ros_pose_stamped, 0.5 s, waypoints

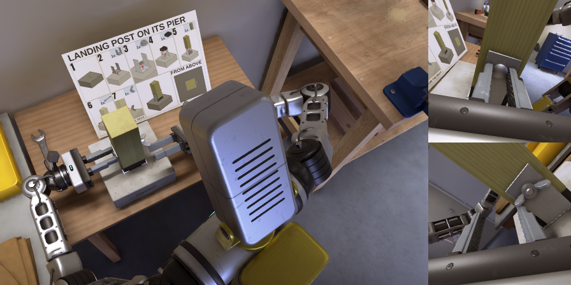R 377 -21 929, 25 97 0, 74 -20 -64, 52. L 456 78 914, -25 -97 -1, -96 25 9, 22. Base. Camera -3 219 1914, 26 -35 -90, -69 -72 7
right_pose: {position: {x: 0.3766, y: -0.0205, z: 0.9288}, orientation: {x: -0.674, y: -0.216, z: -0.379, w: 0.596}}
right_gripper: {position: 0.0517}
left_pose: {position: {x: 0.4557, y: 0.0778, z: 0.9141}, orientation: {x: 0.460, y: -0.543, z: 0.406, w: 0.574}}
left_gripper: {position: 0.0221}
base: {forward: 0.0000, left: 0.0000, turn_left: 0.000}

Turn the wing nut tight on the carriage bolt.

right_pose: {position: {x: 0.4270, y: -0.0328, z: 0.9479}, orientation: {x: -0.673, y: -0.217, z: -0.378, w: 0.597}}
right_gripper: {position: 0.0516}
left_pose: {position: {x: 0.4550, y: 0.0756, z: 0.9140}, orientation: {x: 0.460, y: -0.544, z: 0.405, w: 0.573}}
left_gripper: {position: 0.0184}
base: {forward: -0.0001, left: -0.0001, turn_left: 0.000}
